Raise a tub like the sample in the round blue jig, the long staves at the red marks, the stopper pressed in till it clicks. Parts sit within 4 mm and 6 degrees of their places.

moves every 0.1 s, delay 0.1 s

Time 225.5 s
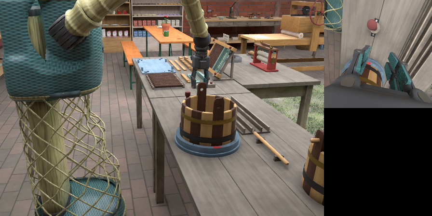C521 R551620644500600500598500518050e508477570

R471510530
R478510523501500500500
R486509515
R493509507
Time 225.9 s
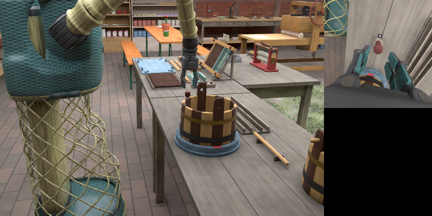C521 R540624657500600500598500518050e509474585

R498506502
R500503500
hold
hold
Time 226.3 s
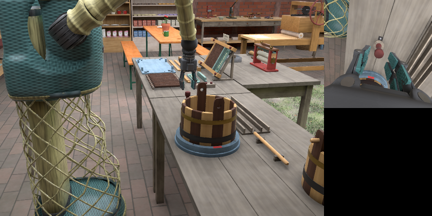C521 R539627658500600500598500518050e509475588

hold
R501510502
R502519503e508513510
R502523502e509515511
R501522501e508513510
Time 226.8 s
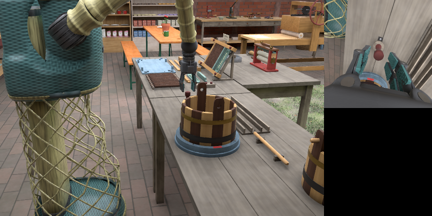C521 R539631658500600500598500518050e511478590

R500516500e506509508
R499509500e503505505
Re501501502
hold
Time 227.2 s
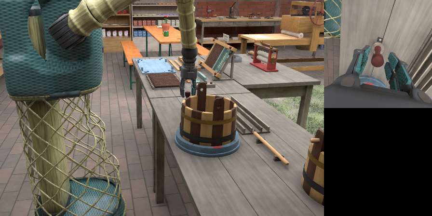C521 R540638658500600500598500518050e514482593

hold
R500500500500499500460
R500500500500499500460
R500500500500500500460
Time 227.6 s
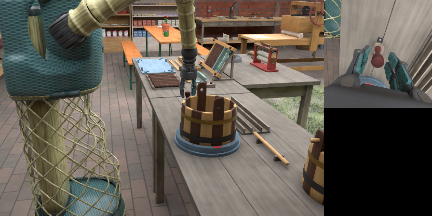C521 R540638658500600500598500519045e514482593

R500500500500501499473
hold
R500500501500500500500
hold
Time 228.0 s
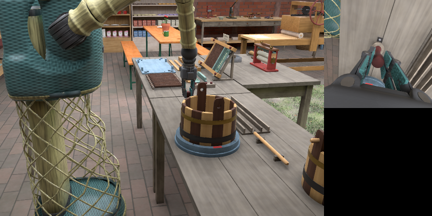C521 R540638658501600500598499518026e514482594

hold
hold
hold
R500498500
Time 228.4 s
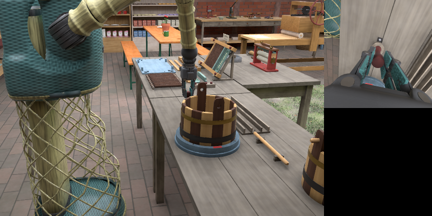C521 R540638658500600500598500518026e514482593

R500496500
R499492500
R499486500
R500477500
